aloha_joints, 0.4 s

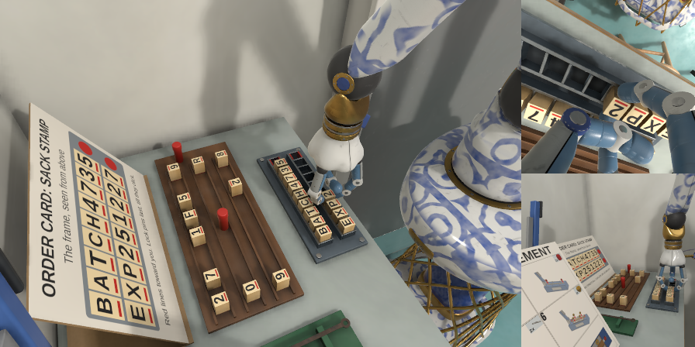R joints -17 21 -46 141 35 27 -146, 322 -121 41, 1 0 -100, 5 100 0, 29, tips 0 29 102, 16 10 146, -18 10 146. Torso joints 550. Base. Camera 627 233 568, -29 -62 -73, -91 42 1
[-0.304, 0.371, -0.807, 2.468, 0.618, 0.476, -2.552, 0.20, 0.000, 0.029, 0.102, 0.016, 0.010, 0.146, -0.018, 0.010, 0.146, 0.550, 0.000, 0.000, 0.000]

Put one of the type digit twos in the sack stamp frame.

[-0.301, 0.371, -0.804, 2.469, 0.621, 0.474, -2.554, 0.27, 0.000, 0.028, 0.102, 0.024, 0.014, 0.145, -0.024, 0.014, 0.146, 0.550, 0.000, 0.000, 0.000]
